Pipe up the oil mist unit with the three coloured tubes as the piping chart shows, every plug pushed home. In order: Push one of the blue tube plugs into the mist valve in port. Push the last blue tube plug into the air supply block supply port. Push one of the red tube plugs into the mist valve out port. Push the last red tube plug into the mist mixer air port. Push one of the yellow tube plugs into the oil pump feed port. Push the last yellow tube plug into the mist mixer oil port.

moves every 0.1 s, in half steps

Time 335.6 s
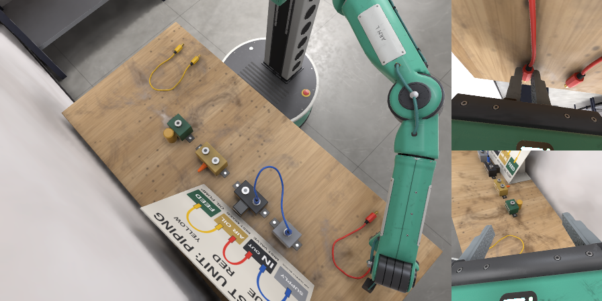C571 R427655417509549413413462469110e385697516 L599731262542584534437500577015e591655331

L479444515498510502500
L470442525495518507500
L468446531494526509500
L464456534494532509500
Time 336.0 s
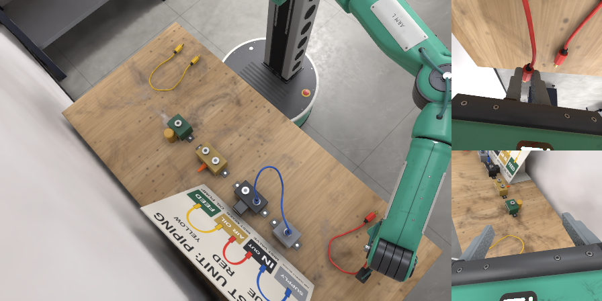C571 R427655417509548413413462469110e385697516 L593719266543587526447501585015e603648336

L464466532496534511500
L466472532497534513500
L468476531497534513500
L468476533497534513500
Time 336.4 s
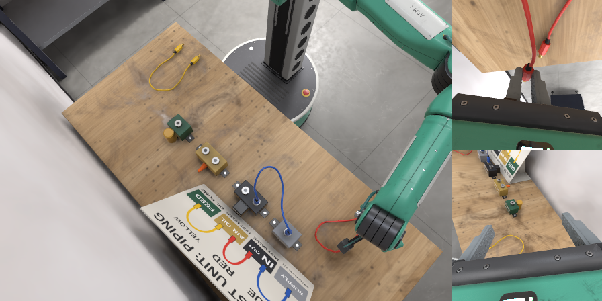C571 R427655417509549413413462469110e385697516 L585713273540591512471500596015e616649343

L466478534499534513500
L464480534499534513500
L462480535499534513500
L463482536501534512500
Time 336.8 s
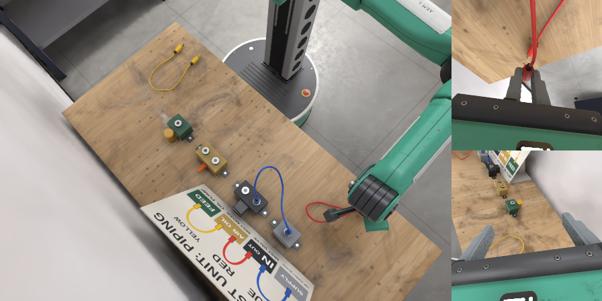C571 R427655417509549413413462469110e385697516 L579710279534594502494500600015e623652348

L463482536502534512500
L461482537502534512500
L461484539503534514500
L461484539503534514500
